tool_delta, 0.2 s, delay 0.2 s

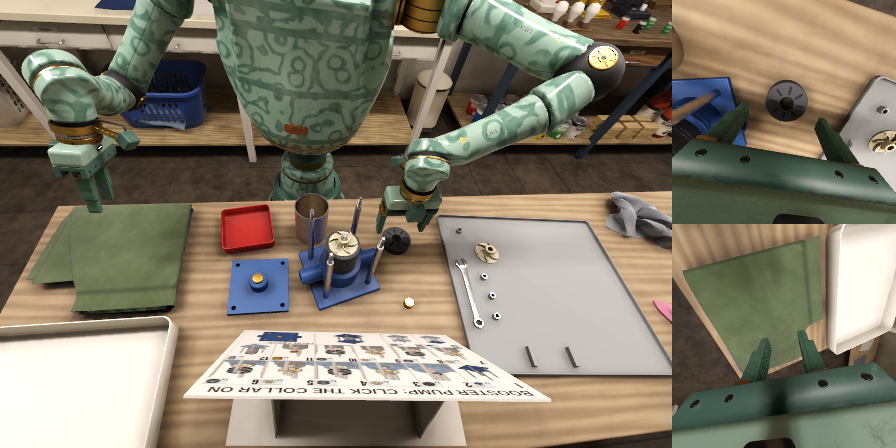R -413 489 387, -7 94 -33, 11 -33 -94, 38. L 199 584 426, 0 100 0, 99 0 10, 92. Base. Camera 660, 6 81 59, 100 -8 0

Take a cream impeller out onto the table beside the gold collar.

R500500500 L493487399500501497500 B500500500
